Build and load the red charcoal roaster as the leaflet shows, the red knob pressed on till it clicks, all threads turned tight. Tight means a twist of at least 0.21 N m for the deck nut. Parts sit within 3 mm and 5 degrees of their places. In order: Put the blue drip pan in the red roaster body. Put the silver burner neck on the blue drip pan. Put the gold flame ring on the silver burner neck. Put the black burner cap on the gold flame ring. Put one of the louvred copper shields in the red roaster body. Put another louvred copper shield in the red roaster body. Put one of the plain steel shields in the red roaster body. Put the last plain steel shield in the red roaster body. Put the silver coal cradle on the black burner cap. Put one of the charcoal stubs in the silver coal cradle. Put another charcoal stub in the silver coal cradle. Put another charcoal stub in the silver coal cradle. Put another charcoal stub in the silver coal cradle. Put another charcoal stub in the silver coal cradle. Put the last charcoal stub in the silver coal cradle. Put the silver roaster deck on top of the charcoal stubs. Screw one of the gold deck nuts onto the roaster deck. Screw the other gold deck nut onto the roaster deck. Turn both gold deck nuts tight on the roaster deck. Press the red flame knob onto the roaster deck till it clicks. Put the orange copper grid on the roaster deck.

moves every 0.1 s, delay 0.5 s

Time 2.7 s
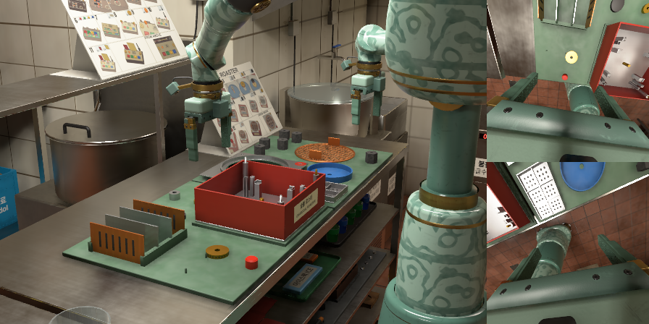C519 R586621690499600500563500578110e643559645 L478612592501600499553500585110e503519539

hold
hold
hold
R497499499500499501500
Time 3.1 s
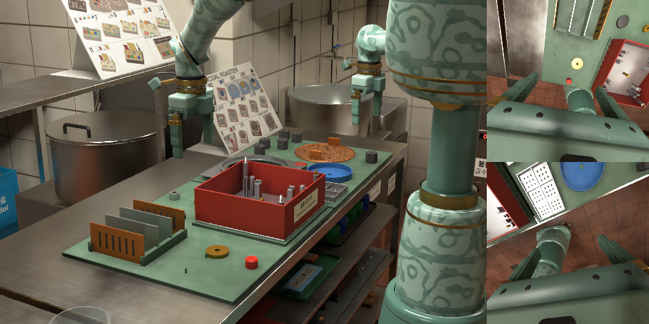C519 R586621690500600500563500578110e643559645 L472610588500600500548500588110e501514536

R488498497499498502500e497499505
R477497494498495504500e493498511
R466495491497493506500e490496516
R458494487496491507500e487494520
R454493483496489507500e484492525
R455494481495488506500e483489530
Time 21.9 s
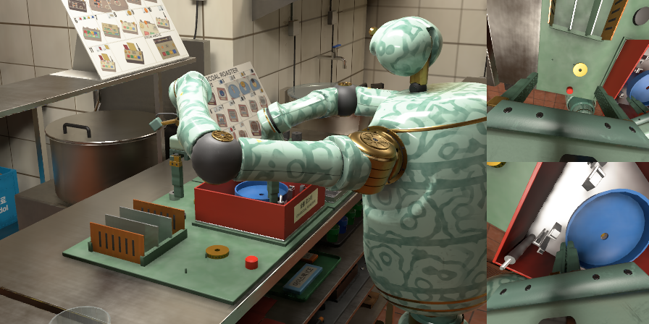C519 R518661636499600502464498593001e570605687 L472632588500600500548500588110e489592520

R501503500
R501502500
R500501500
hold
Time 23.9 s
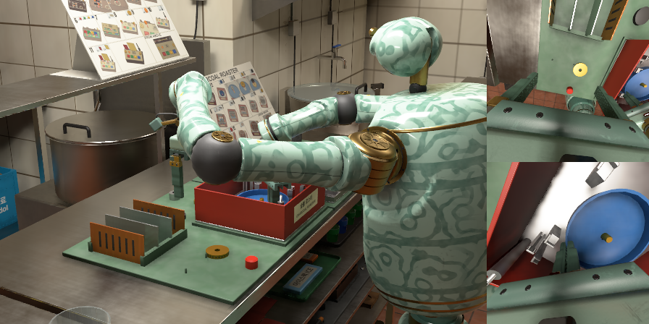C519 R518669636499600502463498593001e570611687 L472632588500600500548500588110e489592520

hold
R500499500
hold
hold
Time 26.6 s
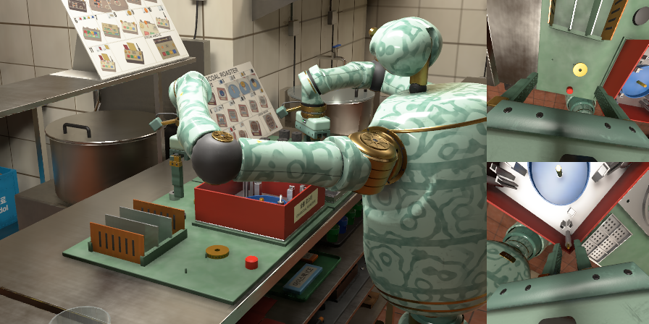C519 R547642664499600500463499593025e598593711 L472632588501600500548500588110e489592520

R541495538
R535495533
R529496528500500498500
R521497520
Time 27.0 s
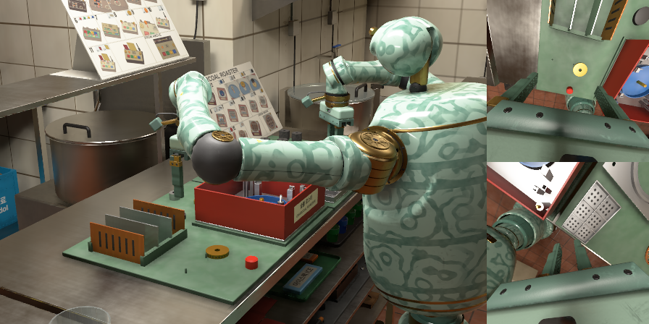C519 R566640681499600500463499593025e623595720 L472632588501600500548500588110e489592520

R514499514
R508499507
hold
R501500500
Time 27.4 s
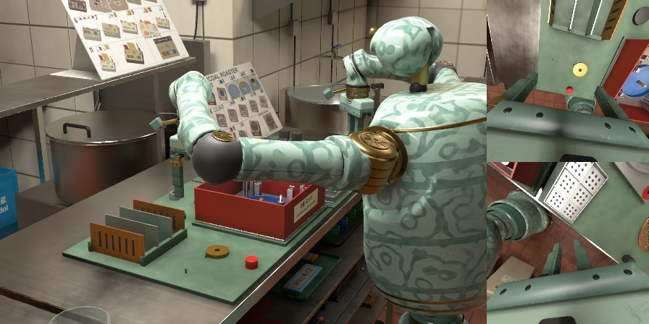C519 R581638696499600500463499593025e646597721 L472632588501600500548500588110e489592520

hold
hold
hold
B500500498
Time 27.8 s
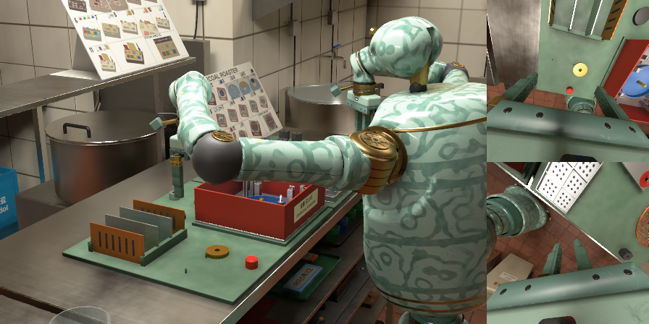C519 R586637701500600500463500593025e654598720 L472632588500600500548500588110e489592520

B501500490
B502501476
B503502460
B503503446
B504503435
B505503429
B505503426
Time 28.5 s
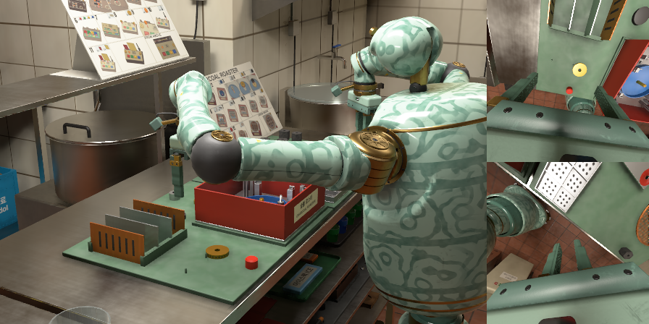C519 R587637701501600500464500593025e655598719 L472632589500600500549500587110e488592521

B505503426
B505503430
B504502438
B503502449
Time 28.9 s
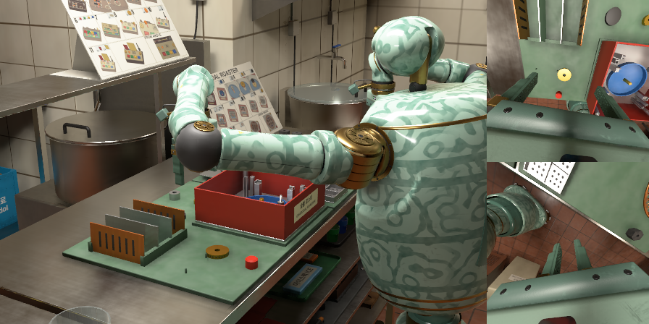C519 R603637704501600500478500598025e673598712 L472632610500600500561500579110e478592540

B502502463
L500499499501500500500 B502501479
hold
hold
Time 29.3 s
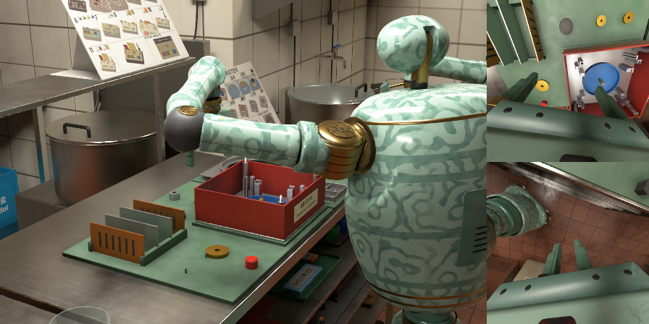C519 R626637704500600500499500600025e696598697 L479632640500600499576500565110e470592570

hold
hold
hold
hold
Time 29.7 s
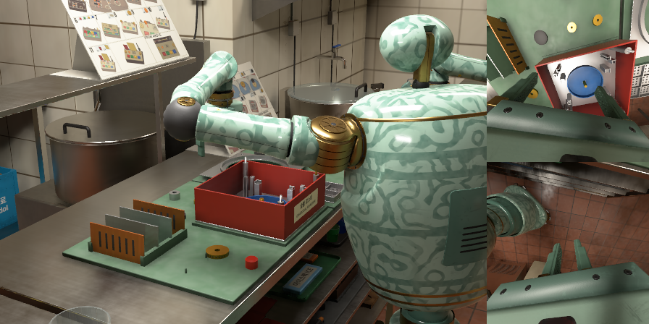C519 R638637702500600500511500599025e707598687 L485632655500600500583500556110e468592586

L494503505500501500460
L485508511500503500460
L475514520500505500460
L466519527500506500476
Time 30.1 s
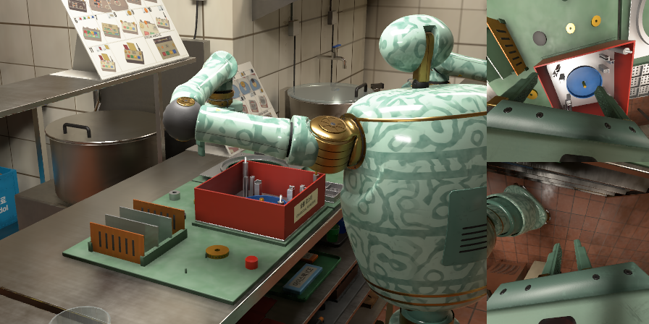C519 R638637702501600500511500599025e707598687 L485632655500600500583500556110e468592586

L460522532500506500500
L458524534501507501500
L458526534501508501500
L459528532501507501500
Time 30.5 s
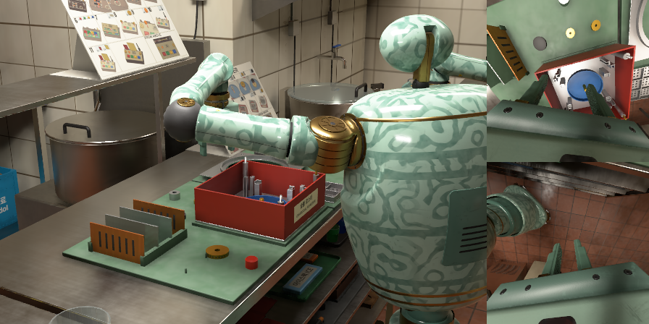C519 R638637702500600500511500599025e707598687 L481634658500600500585500553065e468593588

L464532529501506501500
L470534525501505501500
L479533517501504501500
L487529510
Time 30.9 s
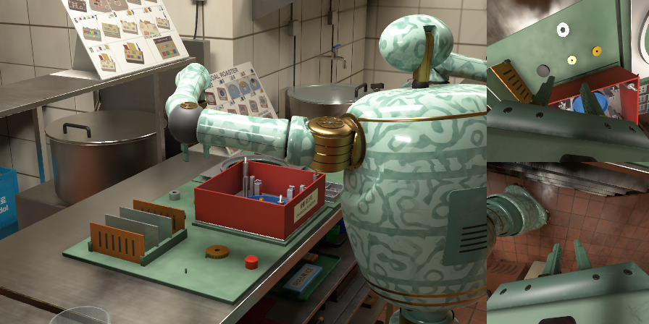C519 R638637702501600500511500599025e707598687 L464644672501600499589500545050e469597599

L493522504501501501500
L498515502
L500507500
L500502500
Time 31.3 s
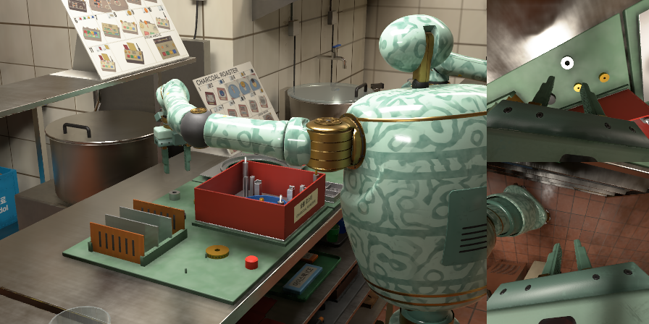C519 R638637702501600500511500599025e707598687 L450657683501600499593499538050e474604614

hold
hold
hold
hold
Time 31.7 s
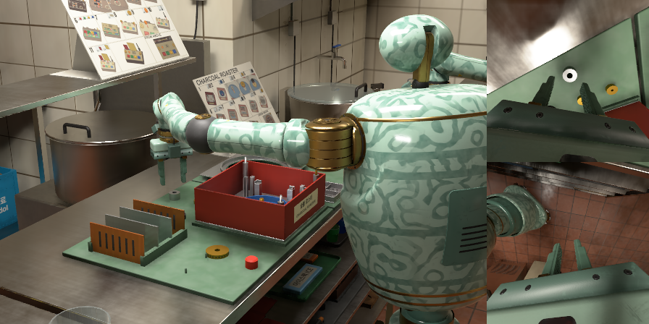C519 R638637702501600500511500599025e707598687 L448666685501600500593499536050e477609619

hold
L501498499
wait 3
L501507502
L502515504
L502520504
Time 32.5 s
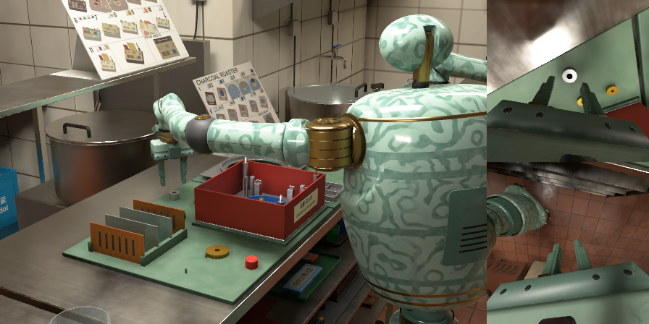C519 R638637702501600500511500599025e707598687 L448666685500600500593500536050e477610618

L501520502
L500516500
L500512499
hold
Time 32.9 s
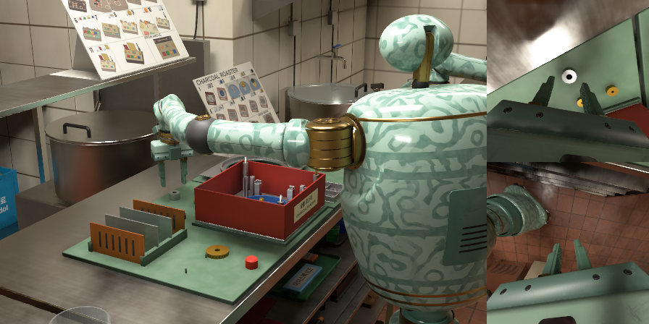C519 R638637702501600500511500599025e707598687 L448668685500600500593500536050e477610619

hold
hold
hold
L500500499500500500475
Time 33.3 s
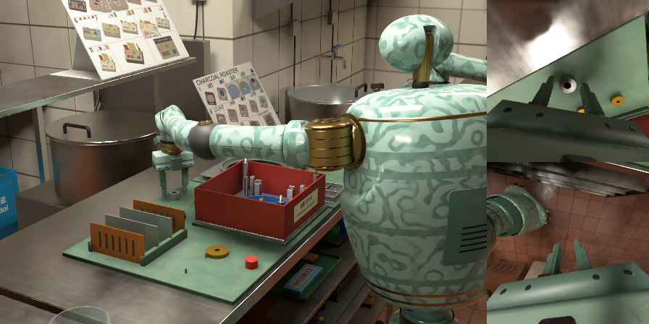C519 R638637702501600500511500599025e707598687 L448675686500600500593500536050e478614620

hold
hold
hold
L500494500
L500485500500500500495
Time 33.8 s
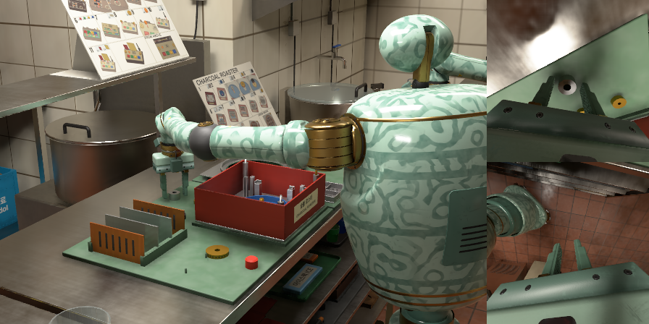C519 R638637702501600500511500599025e707598687 L449676686500600500593500536050e479615620

L502471499
L505457497
L511448493e491474486
L520447488e489472480
